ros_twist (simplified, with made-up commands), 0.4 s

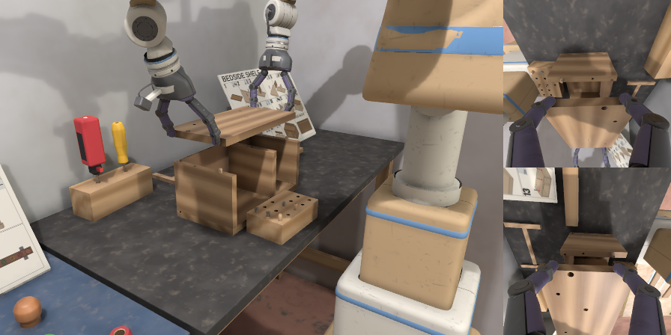R 427 -86 209, -1 19 -98, -100 -2 1, 86, tips 0 -53 147, 0 49 147. L 419 232 209, -1 -40 -92, 100 2 -2, 100, tips 0 59 146, 0 -58 147. Base. Camera -110 800 430, 52 -77 -36, -83 -56 0

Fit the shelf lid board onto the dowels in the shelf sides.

right_twist: {linear: {x: -0.006, y: 0.006, z: -0.052}, angular: {x: 0.00, y: 0.00, z: -0.03}}
right_gripper: {position: 0.096}
right_thumb: {thumb_x: 0.000, thumb_y: -0.002, thumb_z: -0.001}
right_index: {index_x: 0.000, index_y: 0.000, index_z: 0.000}
left_twist: {linear: {x: -0.001, y: 0.007, z: -0.049}, angular: {x: 0.02, y: -0.01, z: -0.02}}
left_gripper: {position: 0.085}
left_thumb: {thumb_x: 0.000, thumb_y: 0.000, thumb_z: 0.000}
left_index: {index_x: 0.000, index_y: 0.000, index_z: 0.000}
cmd_vel: {linear: {x: 0.000, y: 0.000}, angular: {z: 0.000}}
